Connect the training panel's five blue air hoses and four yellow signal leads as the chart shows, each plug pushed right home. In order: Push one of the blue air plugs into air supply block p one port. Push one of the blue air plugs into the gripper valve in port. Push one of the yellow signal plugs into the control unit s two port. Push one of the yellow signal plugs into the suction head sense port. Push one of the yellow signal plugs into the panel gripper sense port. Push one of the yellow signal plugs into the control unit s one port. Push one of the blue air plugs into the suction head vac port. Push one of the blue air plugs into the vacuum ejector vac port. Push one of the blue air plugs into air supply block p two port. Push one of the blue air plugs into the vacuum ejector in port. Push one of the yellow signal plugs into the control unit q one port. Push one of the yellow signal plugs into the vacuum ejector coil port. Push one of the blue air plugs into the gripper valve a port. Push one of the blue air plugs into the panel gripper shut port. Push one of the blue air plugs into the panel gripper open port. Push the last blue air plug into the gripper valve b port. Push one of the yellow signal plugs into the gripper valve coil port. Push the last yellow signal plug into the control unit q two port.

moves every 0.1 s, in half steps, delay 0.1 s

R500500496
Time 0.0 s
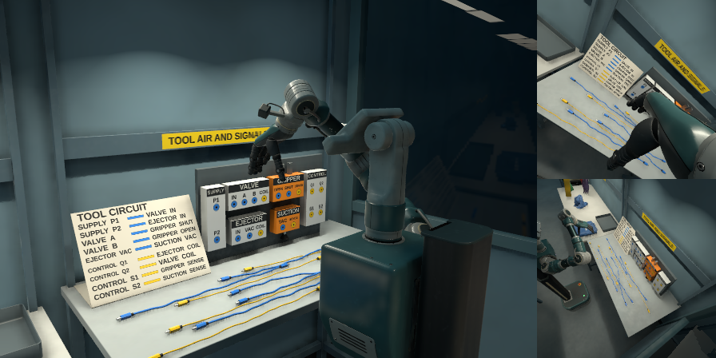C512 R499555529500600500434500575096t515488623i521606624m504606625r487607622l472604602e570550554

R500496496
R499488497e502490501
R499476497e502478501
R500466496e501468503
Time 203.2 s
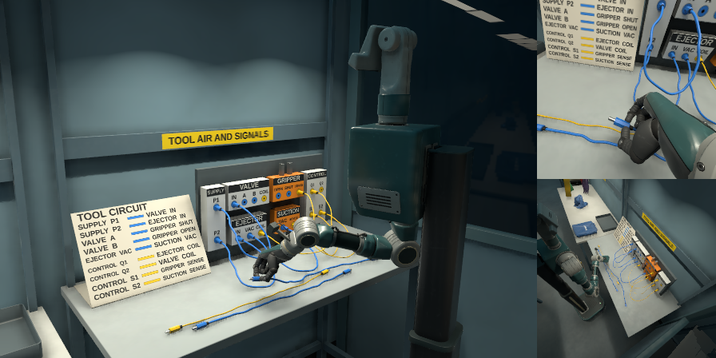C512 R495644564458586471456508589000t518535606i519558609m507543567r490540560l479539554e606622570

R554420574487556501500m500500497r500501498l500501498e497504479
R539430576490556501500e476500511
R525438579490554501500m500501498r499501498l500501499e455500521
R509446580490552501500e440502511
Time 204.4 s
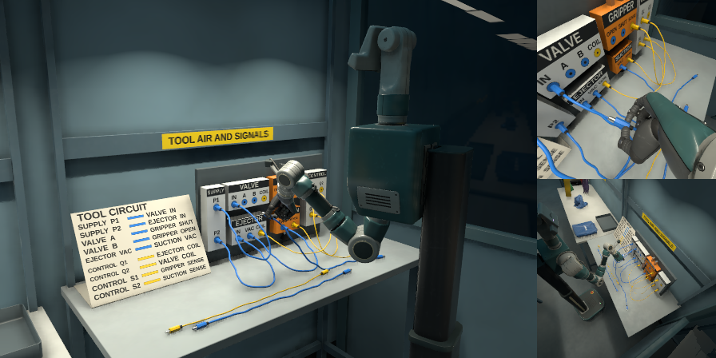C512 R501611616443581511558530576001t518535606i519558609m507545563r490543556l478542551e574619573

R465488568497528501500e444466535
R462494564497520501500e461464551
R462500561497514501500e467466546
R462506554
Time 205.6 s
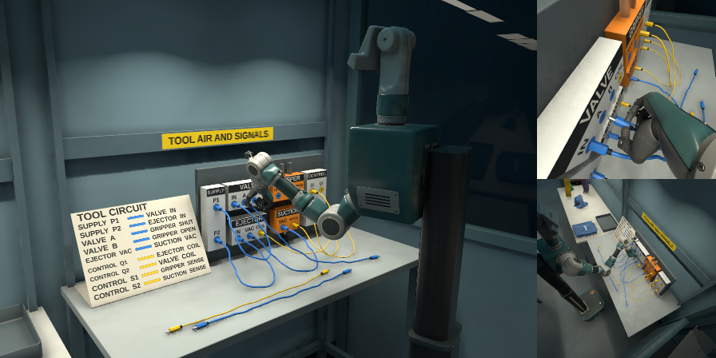C512 R485611644446582521574534558001t518535606i519558609m507545563r490543556l478542551e555605585

hold
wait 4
R496500499
R491502503500502500500
R488500507
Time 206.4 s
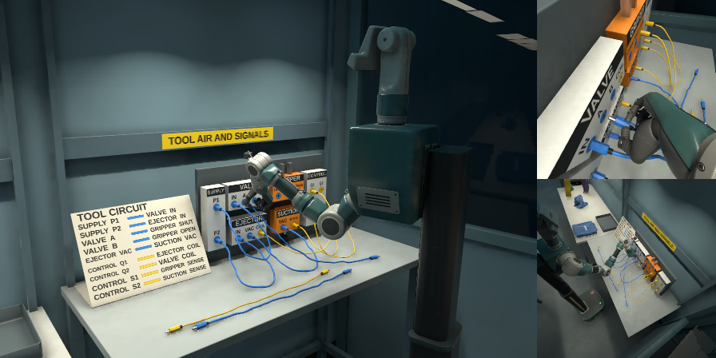C512 R484611645446581521574534558001t518535606i519558609m507545563r490543556l478542551e555605585

R491498506
R494496506
R498494503
R499494502
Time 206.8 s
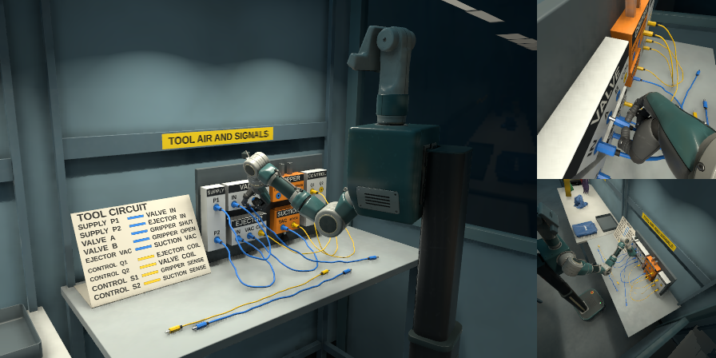C512 R482611647446582521574534558001t518535606i519558609m507545563r490543556l478542551e553604585

R501490503
R501488503
R501488503
R502490501
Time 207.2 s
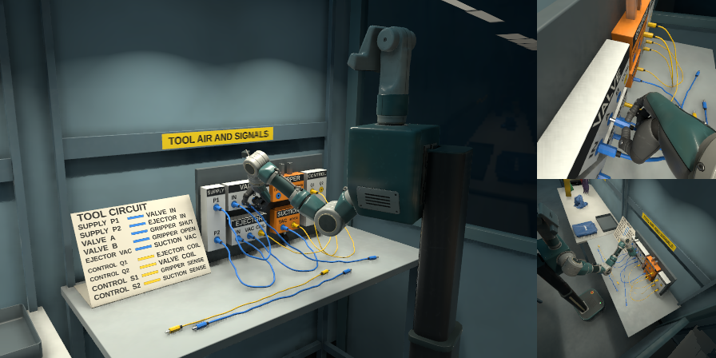C512 R482610647446582521574534558001t517535606i519558609m507545563r490543556l478542551e553603586

hold
R500492500
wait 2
R497492505
R492490512
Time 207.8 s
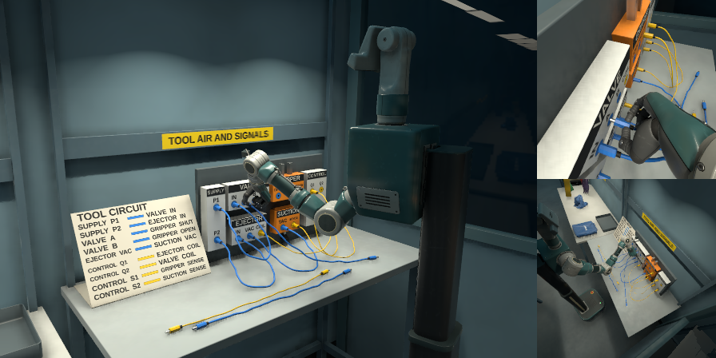C512 R482610647446582521574534558001t517535606i518558609m507545563r490543556l478542551e553603586

R486490517
R483490518
R485492516
hold
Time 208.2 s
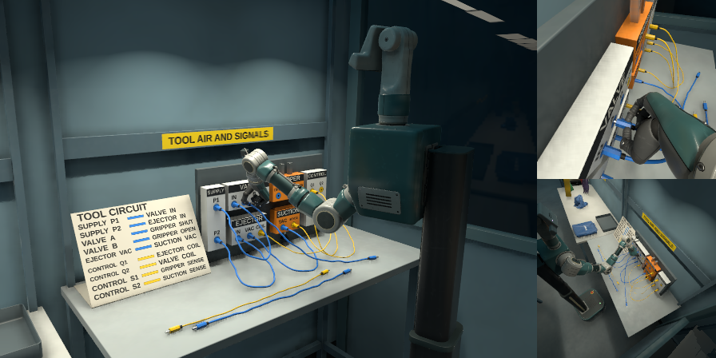C512 R481609649447582521574534557001t515536606i518558609m507545563r490543556l478542551e551601588

hold
hold
R502496497
R508498488
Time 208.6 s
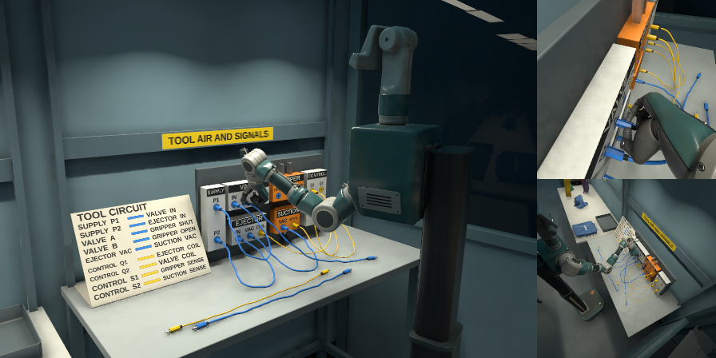C512 R480609650447582521575534557001t514536605i518558609m507545563r490543556l478542551e550600588

R509498487
Rt504517489i504481486
Rt503518489i504480486
Rt503519488i504479485
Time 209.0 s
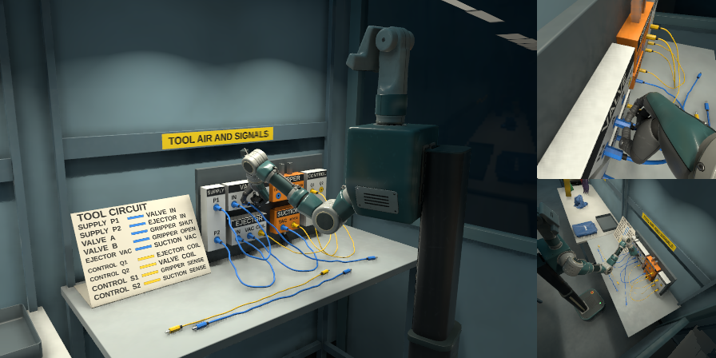C512 R481609649446582521574534558001t516535606i519558609m507545563r490543556l478542551e551602587

hold
Rt502512493i503487492
Rt500502499i500497499
R503498492t500499500i500501500
